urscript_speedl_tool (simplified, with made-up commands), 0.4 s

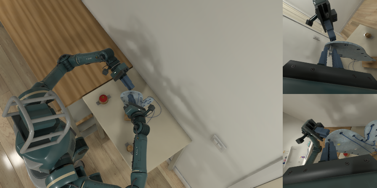R -10 1414 643, -25 30 92, 71 70 -3, 2. L -10 1414 699, 61 30 -74, -42 91 2, 15. Base. Camera 1754, 3 91 42, 100 -3 0

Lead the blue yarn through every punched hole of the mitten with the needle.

right: speedl(in_tool([-0.044, 0.001, -0.091, 0.00, 0.00, 0.00]), a=5)
right: rq_move(255)
left: speedl(in_tool([-0.028, 0.012, -0.035, 0.00, 0.00, 0.00]), a=5)
left: rq_move(220)
set_base([0.000, 0.000, 0.000])
